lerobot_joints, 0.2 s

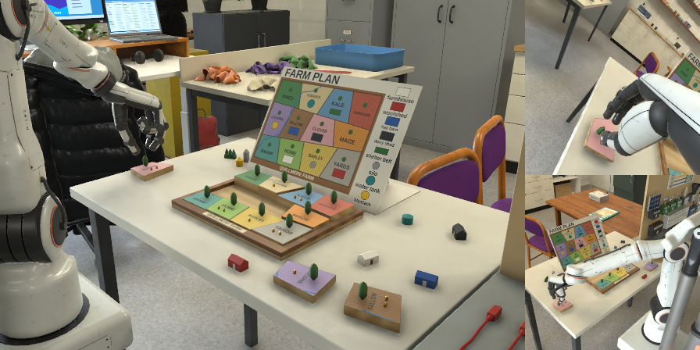R joints -48 -2 117 -61 56 64, 493 315 878, 8 -2 -100, 99 -9 8, 24, tips 21 44 177, 34 89 179, 9 89 178, -14 57 94, -30 56 84. Torso joints 315. Base. Camera -195 -837 1284, 66 67 -35, 71 -70 -1
{"j1.pos": -48.0, "j2.pos": -2.4, "j3.pos": 116.6, "j4.pos": -61.0, "j5.pos": 56.1, "j6.pos": 64.4, "grip.pos": 17, "thumb_x.pos": 21.4, "thumb_y.pos": 44.2, "thumb_z.pos": 177.0, "index_x.pos": 34.1, "index_y.pos": 89.2, "index_z.pos": 178.7, "middle_x.pos": 8.7, "middle_y.pos": 88.9, "middle_z.pos": 178.0, "ring_x.pos": -14.3, "ring_y.pos": 57.3, "ring_z.pos": 93.6, "little_x.pos": -30.2, "little_y.pos": 55.5, "little_z.pos": 84.5, "t1.pos": 314.8, "forward.pos": 0.0, "left.pos": 0.0, "turn_left.pos": 0.0}

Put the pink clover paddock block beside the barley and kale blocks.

{"j1.pos": -47.9, "j2.pos": -1.0, "j3.pos": 118.3, "j4.pos": -62.3, "j5.pos": 53.6, "j6.pos": 68.0, "grip.pos": 18, "thumb_x.pos": 21.5, "thumb_y.pos": 44.1, "thumb_z.pos": 177.0, "index_x.pos": 34.1, "index_y.pos": 88.4, "index_z.pos": 178.7, "middle_x.pos": 8.7, "middle_y.pos": 88.9, "middle_z.pos": 178.1, "ring_x.pos": -14.4, "ring_y.pos": 57.4, "ring_z.pos": 93.0, "little_x.pos": -29.7, "little_y.pos": 55.6, "little_z.pos": 84.4, "t1.pos": 314.7, "forward.pos": 0.1, "left.pos": -0.1, "turn_left.pos": 0.0}
